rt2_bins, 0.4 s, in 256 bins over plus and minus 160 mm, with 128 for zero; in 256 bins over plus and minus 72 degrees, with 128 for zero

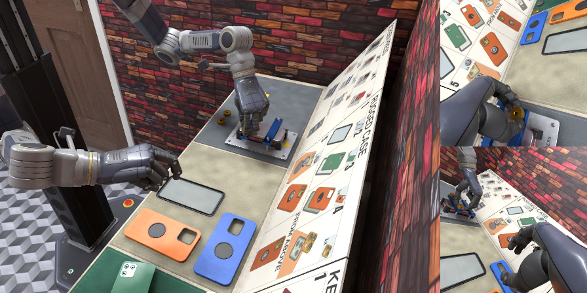R 437 -139 142, 39 35 -85, 63 56 53, 37, tips 15 20 125, 24 73 125, 6 73 125, -10 40 66, -21 39 59. L 496 171 69, 0 1 -100, -70 71 0, 18, tips 15 -30 124, 24 -63 126, 6 -62 125, -10 -41 56, -22 -41 51. Base. Camera 755 -508 635, -34 67 -66, 90 42 -3

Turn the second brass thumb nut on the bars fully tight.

0 128 128 128 128 128 128 156 128 128 128 128 128 128 128 128 128 128 128 128 128 128 128 128 128 128 128 128 52 249 128 130 129 128 128 128 128 128 128 127 126 127 128 128 128 128 128 128
